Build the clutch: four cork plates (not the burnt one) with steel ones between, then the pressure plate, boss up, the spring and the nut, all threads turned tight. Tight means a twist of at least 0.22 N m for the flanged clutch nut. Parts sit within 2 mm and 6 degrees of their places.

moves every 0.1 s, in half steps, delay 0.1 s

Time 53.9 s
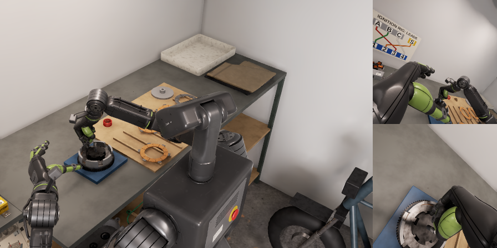C535 R430755566522596483424528558000t521544580i517549625m506544575r490540566l478539560e510728563 L429699484540523589586524455096t515512623i521394624m504394625r487393622l472396602e437749377

hold
Ri499502501
R502496501i500501500
R502484501
R502466501i500501500
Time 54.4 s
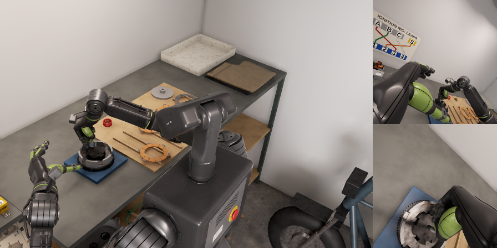C535 R430754566522596483424528558000t521544580i517549625m506544575r490540566l478539560e510727563 L429700484540523589586523455096t515512623i521394624m504394625r487393622l472396602e437749377

R503450499501498503500i500499500e496472509
R504444500504498506500
R506458502509500510500
R507476505513502516500
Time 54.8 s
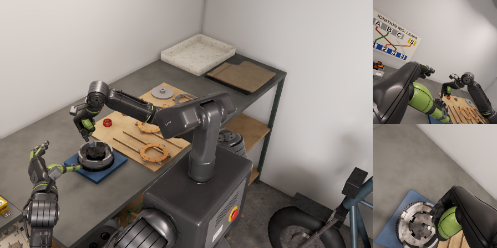C535 R430744566518597487422523558000t521544580i517549625m506544575r490540566l478539560e510723566 L429699484540523589586524455096t515512623i521394624m504394625r487393622l472396602e437749377

R508488507517500522500i500499500
R508492507516500524500
R507494505514500519500
R504496502510500513500
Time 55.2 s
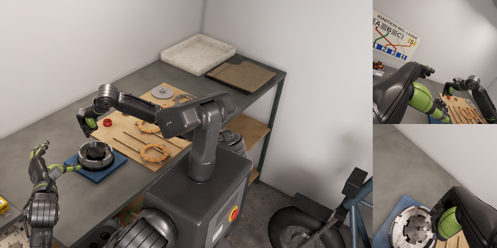C535 R431743569503600498420503560000t521544580i517548624m506544575r490540566l478539560e517726568 L429699484540523589586524455096t515512623i521394624m504394625r487393622l472396602e437749377

R503498499
R503498499501500503500
hold
hold
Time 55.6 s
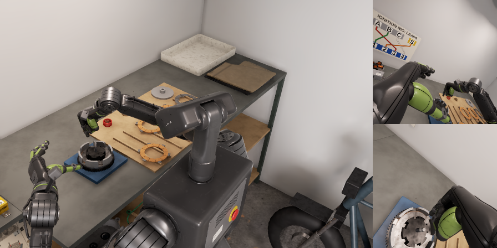C535 R430743568500600500420500560000t521544580i517548624m506544575r490540566l478539560e518727568 L429699484540523589586524455096t515512623i521394624m504394625r487393622l472396602e437749377

hold
Rt500500508i499509502m500499503
Rt498491529i500527504m499503521
Rt496467543i502545503m499525542
Rt495449534i504545498m500549544
Rt497454516i506533495m501558528l501500500
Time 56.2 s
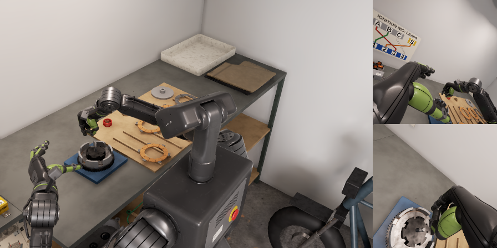C535 R431743569500600500420500560025t518528617i517582629m505554607r490540566l478539560e518727568 L429699484540523589586524455096t515512623i521394624m504394625r487393622l472396602e437749377

Rt498471501i505516496m501536509
Rt499488498m501520501
Ri502506498
hold
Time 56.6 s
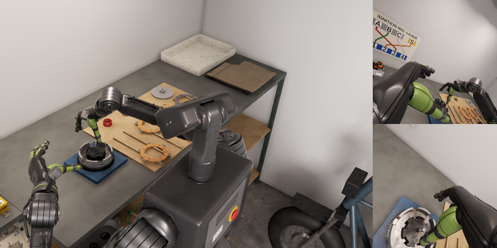C535 R431743569500600500420500560096t515490624i523602626m506601625r490540566l479539560e518727568 L429699484540523589586524455096t515512623i521394624m504394625r487393622l472396602e437749377

Rt500499500
hold
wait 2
R512492503503500503500t500504501i500497500m500496500
R523484507507500509500t500512501i500489500m500488500
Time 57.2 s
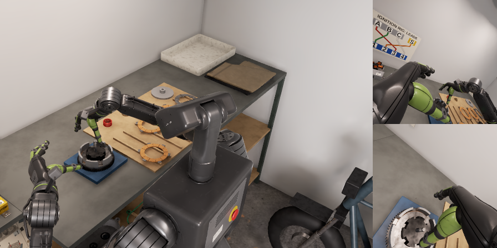C535 R431743569500600500420499560096t515488623i524603625m506606625r490540566l479539560e519727569 L429699484540523589586524455096t515512623i521394624m504394625r487393622l472396602e437749377

R540472514513500516500t500513501
R553464517519498523500t500513501m500488500
R560458522522498526500t500512500i500492499m500488500
R564460522522500526500t500513500i500488500m500488500
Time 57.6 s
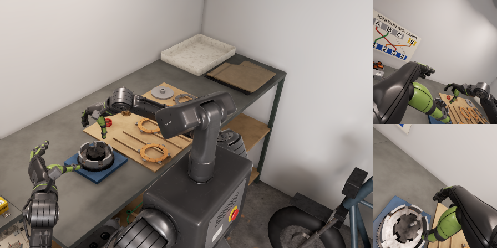C535 R439736572486598512421481559074t515503625i523592625m506592625r490540566l479539560e533728573 L429699484540523589586524455096t515512623i521394624m504394625r487393622l472396602e437749377

R568460524520500525500t500511500i500488500m500488500
R572468525517500522500t500511500i500488500m500488500
R574494524507498509500t500510500i500488500m500488500
R576524520494498493500t500509500i500489500m500489500
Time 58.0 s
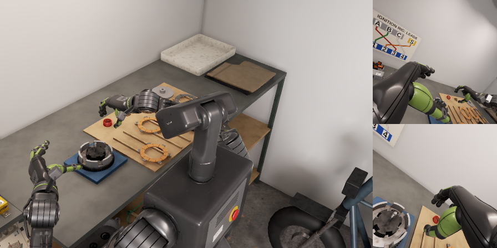C535 R453729578469592525426460555045t515517625i523577625m506577626r490540566l479539560e555726576 L429699484540523589586524455096t515512623i521394624m504394625r487393622l472396602e437749377

R572544519484500481500t500508500i500495500m500494500
R565554516480500475500t500503500i500497500m500496500
R563560515477500471500m500499500
R561562514476500473500t500505499i500496500m500496499r500500499l500501499
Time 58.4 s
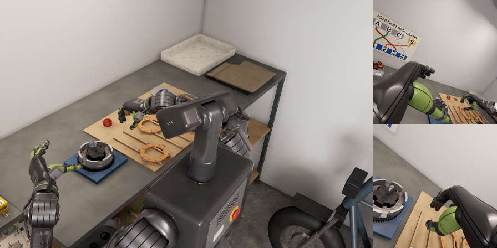C535 R469740582483597514421478558028t515525625i523568625m506568626r490540566l479539560e570721575 L429699484540523588586524455096t515512623i521394624m504394625r487393622l472396602e437749377

R557562513482498480500t500501500i500499500m500499500e546466493
R551560512489498485500t500501500
R537548509493500491500
R524534504m500501500r500500501l501500501
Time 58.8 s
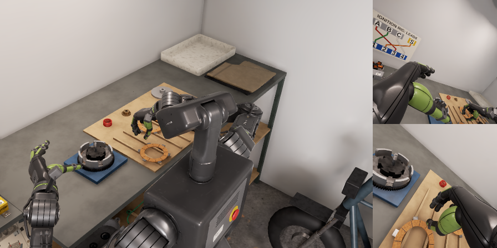C535 R481753585497600502419496558025t515526624i523567625m506566625r490540565l478539559e579715574 L429699484540523588586524455096t515512623i521394624m504394625r487393622l472396602e437749377

R511516500
hold
hold
hold
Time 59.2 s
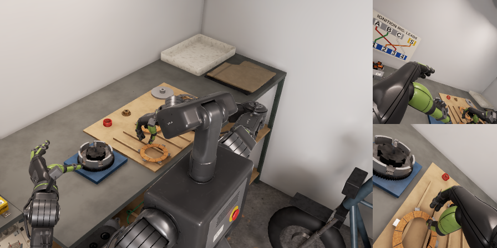C535 R483757585498600501419497559026t515526624i523567625m506567625r490540566l479539560e581714573 L429699484540523588586524455096t515512623i521394624m504394625r487393622l472396602e437749377

hold
hold
hold
R499498497
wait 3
R501510498
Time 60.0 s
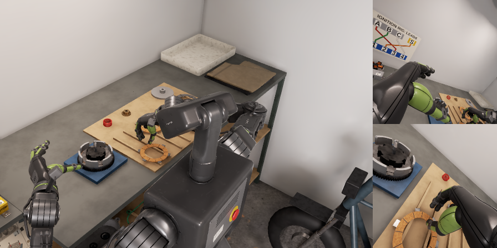C535 R483757585498600501419497559026t515526624i523567625m506567625r490540566l479539560e580714573 L429699484540523588586524455096t515512623i521394624m504394625r487393622l472396602e437749377

R501522498
R501532498
R501534498
R501532498
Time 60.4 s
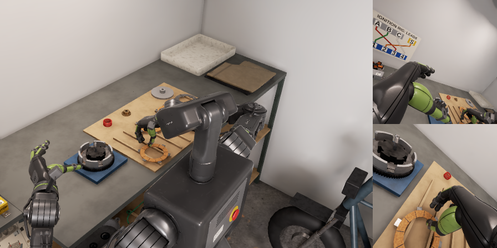C535 R483762585498600501419498559026t515526624i523567625m506567625r490540566l479539560e581716573 L429699484540523589586524455096t515512623i521394624m504394625r487393622l472396602e437749377

R501526498502500501500
R501514498
hold
hold
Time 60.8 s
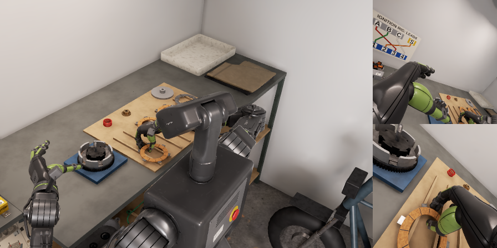C535 R483767585497600502419497559026t515526624i523567625m506567625r490540566l479539560e581717573 L429699484540523588586524455096t515512623i521394624m504394625r487393622l472396602e437749377

Rt500506500i500495500m500495500
hold
Ri500494500m500495500
Rt500505500i500494500m500495500
Rt500505500i500494500m500495500
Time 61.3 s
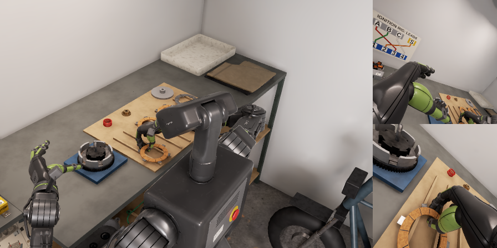C535 R483767585497600502419497559015t515532625i523562626m506562625r490540566l479539560e581717573 L429699484540523588586524455096t515512623i521394624m504394625r487393622l472396602e437749377

Ri500494500m500495500
Rt500504499i500498499m500498499
Rt501511496i499495497m500496497r500500498l500500498
Rt502518493i498493496m499494496r500500497
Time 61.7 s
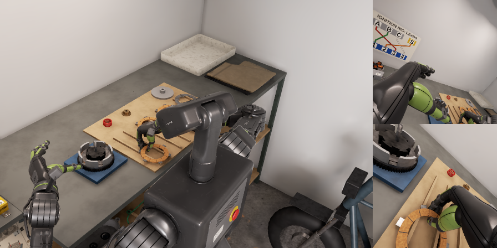C535 R483767585497600502419497559011t515533625i524558626m506559626r490540566l479539560e581717573 L429699484540523589586524455096t515512623i521394624m504394625r487393622l472396602e437749377

Rt502519493i498491497m499492496l500500497
Rt502517494r500500497
Rr500500497l501500497
Rr500500497
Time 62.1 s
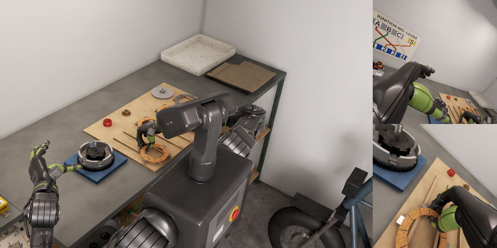C535 R483767585497600502419497559009t515535624i524559626m506559625r490540563l479539557e581717573 L429699484540523588586524455096t515512623i521394624m504394625r487393622l472396602e437749377

Ri498490496r500500497l501501498
Rr500500497l500500498
hold
Rr500501497l500500498
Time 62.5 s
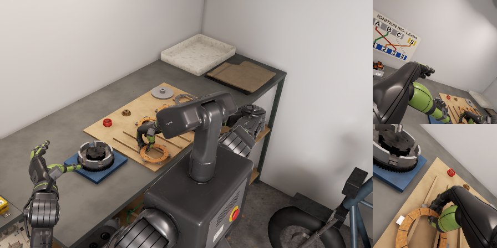C535 R483767585497600502419497559009t515535624i523558625m506559625r490540559l479540554e581717573 L429699484540523588586524455096t515512623i521394624m504394625r487393622l472396602e437749377

R500494500
R500482500
R501470498m500493497r500501499l500501499
R501464498
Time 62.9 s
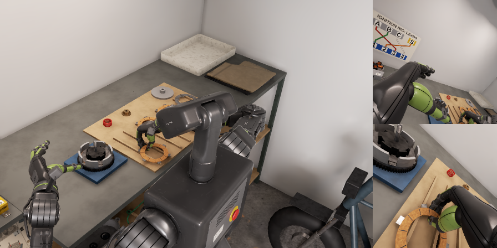C535 R483765585497600502419497559009t515535624i523558625m506559625r490541557l479540552e581716573 L429699484540523588586524455096t515512623i521394624m504394625r487393622l472396602e437749377

R501464498
R501476498r499501499l500501499
hold
hold
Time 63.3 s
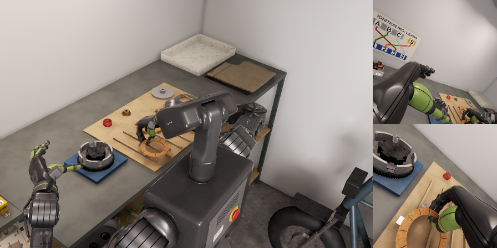C535 R483759585497600502419497559009t515535624i523558625m506559625r490542556l478541551e581715573 L429699484540523589586524455096t515512623i521394624m504394625r487393622l472396602e437749377

hold
R495482496
R490464494
R479440494503500503500
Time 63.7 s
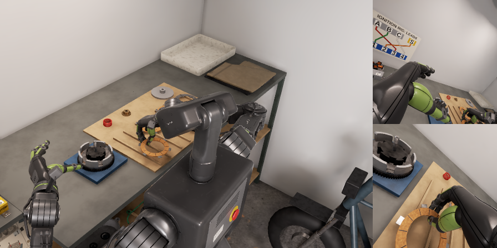C535 R482758585497600502419497559009t515535624i523558625m506559625r490542556l478542551e580715573 L429699484540524588586524455096t515512623i521394624m504394625r487393622l472396602e437749377

R467424491508500507500
R453420487514498514500
R443422485517498522500
R438426483522498526500
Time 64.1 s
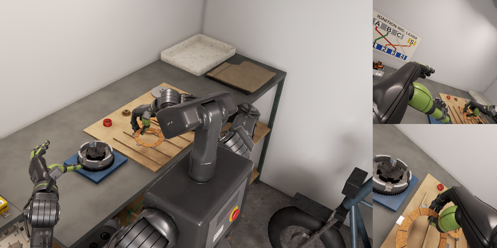C535 R475744584491599507419489558009t515535624i523558625m506559625r490542556l478542551e573718575 L429699484540523589586524455096t515512623i521394624m504394625r487393622l472396602e437749377

R436430482524498527500
R433434484522498526500
R431440483518498525500
R428466479508498512500
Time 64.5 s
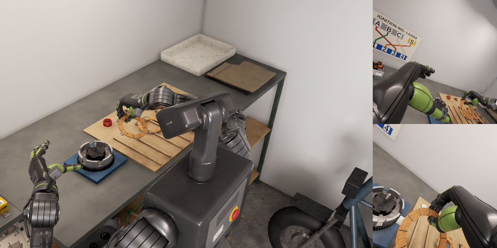C535 R458727581470592524424462552009t515535624i523558625m506559625r490542556l478542551e557724576 L429699484540523589586524455096t515512623i521394624m504394625r487393622l472396602e437749377

R427494477495498496500
R433516479486498481500
R441530480482498475500
R446536478478498474500
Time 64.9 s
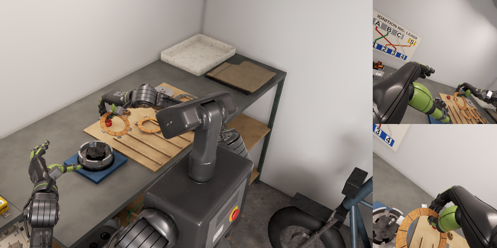C535 R443727576475595519421469553009t515535624i523558625m506559625r490542556l478542551e536726575 L429700484540523589586523455096t515512623i521394624m504394625r487393622l472396602e437749377

R446536478478500474500
R447542481482500475500e428490481
R451546482484498481500
R464540487491498490500
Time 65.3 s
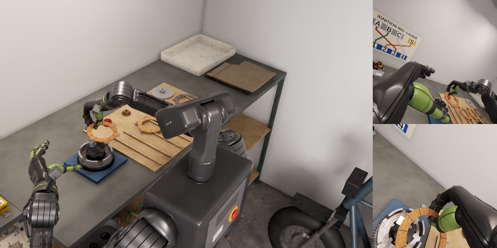C535 R432737571494600504417493555009t515535624i523558625m506559625r490542556l478542551e521725570 L429700484540523589586524455096t515512623i521394624m504394625r487393622l472396602e437749377

R478530491497500497500
R493518495
hold
R502498501
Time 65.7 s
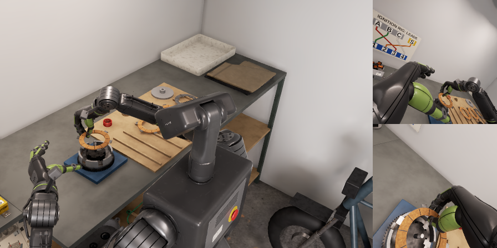C535 R427743570498600501416498555009t515535624i523558625m506559625r490542556l478542551e518727569 L429699484540523589586524455096t515512623i521394624m504394625r487393622l472396602e437749377

hold
hold
R502508501
R503522499499498502500
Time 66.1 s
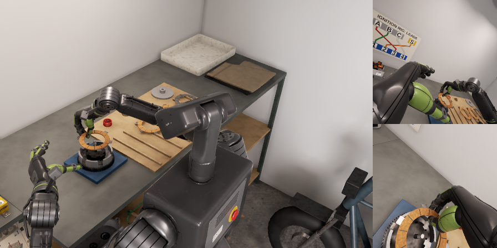C535 R427743570498600501417497555009t515535624i523558625m506559625r490542556l478542551e518727568 L429699484540523589586524455096t515512623i521394624m504394625r487393622l472396602e437749377

R504534500
R504538502
R502534501499500502500t501517494m500494498r500501500
R503528499
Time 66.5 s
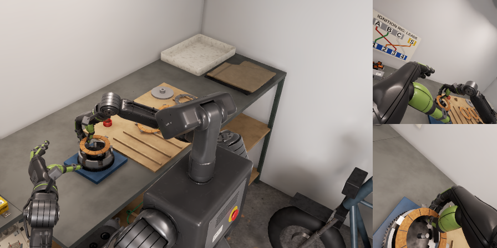C535 R427751570497600501416497554009t515535624i523558625m506559625r490542556l478542551e521731568 L429699484540523589586524455096t515512623i521394624m504394625r487393622l472396602e437749377

R503514499499498502500
hold
hold
hold
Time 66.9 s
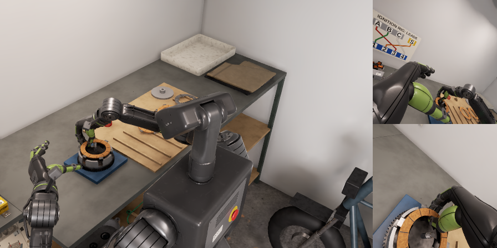C535 R427754570496600500416496554009t514535624i523558625m506559625r490543556l478542551e522732568 L429699484540523589586524455096t515512623i521394624m504394625r487393622l472396602e437749377

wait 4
R504498500501502498500
R504498500503504499500
R503498499503504499500
R503498497503504499500
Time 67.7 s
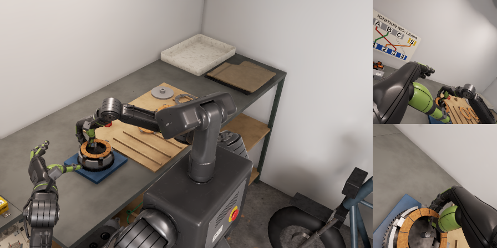C535 R428754570496600501417496555009t514535624i523558625m506559625r490543556l478542551e521732568 L429699484540523589586524455096t515512623i521394624m504394625r487393622l472396602e437749377

R503498497503504499500
R503498499503504499500
R503498499502502501500
hold
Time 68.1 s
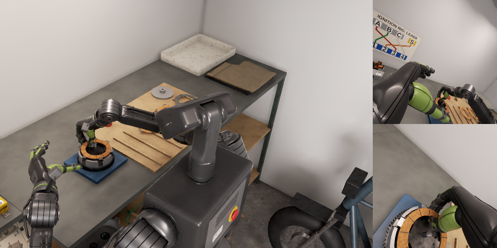C535 R428754570497600503418496558009t514535624i523558625m506559625r490543556l478542551e521732567 L429699484540523589586524455096t515512623i521394624m504394625r487393622l472396602e437749377

hold
Rt503517494m500492497
R500496500
hold
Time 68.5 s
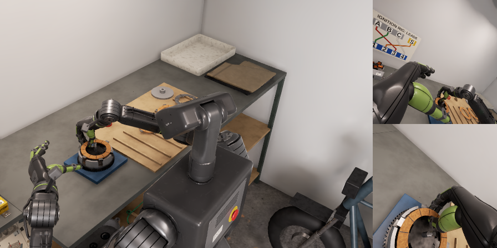C535 R428754570497600503418496557009t515535624i523558625m507559625r490543556l478542551e521733567 L429699484540523589586524455096t515512623i521394624m504394625r487393622l472396602e437749377

R499496497502500501500
hold
hold
R502498501
